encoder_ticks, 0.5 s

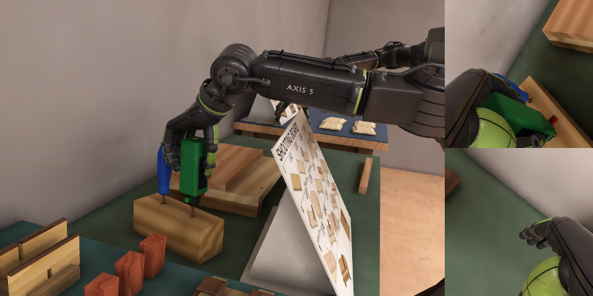R joints 80 86 -93 120 50 -57 60, 438 -396 142, 0 -1 -100, 98 -21 0, 96, tips 15 -12 123, 21 106 124, 4 106 125, -12 107 121, -29 104 102. L joints 71 52 -60 60 93 -65 -39, 611 386 170, 2 3 -100, -78 63 1, 35, tips 25 -21 124, 20 -73 126, 4 -69 125, -12 -65 122, -28 -67 110. Torso joints 445. Base. Camera 435 1087 408, 17 -95 -26, -98 -19 7
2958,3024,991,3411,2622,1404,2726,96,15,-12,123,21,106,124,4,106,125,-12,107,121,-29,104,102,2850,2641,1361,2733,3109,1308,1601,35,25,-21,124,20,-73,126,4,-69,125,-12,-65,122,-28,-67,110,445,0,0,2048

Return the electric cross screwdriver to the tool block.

2958,3023,991,3411,2622,1404,2726,96,15,-12,123,21,106,124,4,106,126,-12,107,121,-28,104,103,2852,2640,1361,2733,3108,1307,1601,52,23,-11,125,20,-83,126,4,-81,125,-12,-77,122,-28,-81,110,445,0,0,2048
